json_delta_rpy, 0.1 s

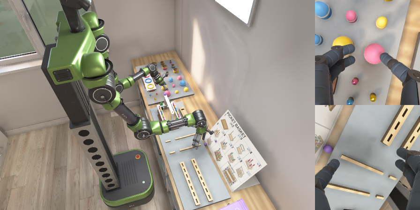R 581 -264 881, -18 -27 -95, -76 -57 31, 100, tips 0 -60 145, 12 58 147, -12 58 147. L 530 366 867, 45 18 -87, 16 -98 -12, 43, tips 0 31 145, 12 -30 146, -12 -29 146. Base. Camera 178 -983 2070, 13 69 -71, 96 -26 -7

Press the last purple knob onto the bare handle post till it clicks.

{"right": {"position": {"x": 4.3, "y": -2.7, "z": -9.9}, "rotation": {"roll": 1.3, "pitch": 0.6, "yaw": -3.2}, "grip": 0.80}, "left": {"grip": 0.35}}
